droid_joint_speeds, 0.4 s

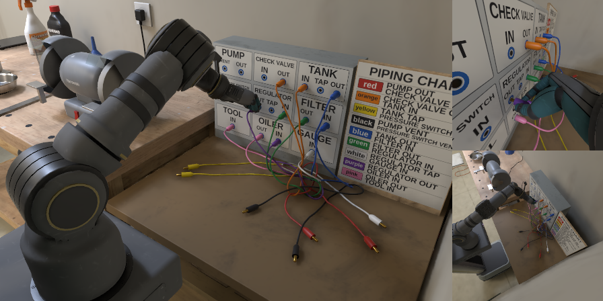R joints 12 56 50 80 80 -77 -12, 649 64 149, 67 1 -75, 2 -100 0, 2, tips 17 28 104, 13 48 105, 5 38 53. Torso joints 543. Base. Camera -118 -407 550, 69 51 -51, 59 -81 -1

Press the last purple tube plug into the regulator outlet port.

[-0.12, 0.11, -0.03, -0.25, 0.03, -0.09, -0.05, 1.00, 0.000, 0.005, -0.003, 0.001, -0.005, -0.003, 0.000, 0.000, 0.000, 0.000, 0.000, 0.000, 0.000]
